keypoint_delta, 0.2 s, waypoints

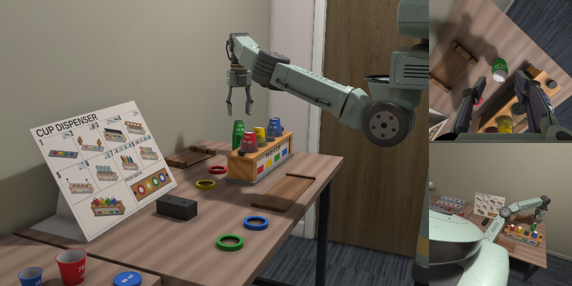R 88 334 1678, 0 100 0, 98 0 19, 57. Base. Camera 507, 0 26 96, 100 1 0

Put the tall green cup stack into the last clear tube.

R500501499500499501500499501 B500500500
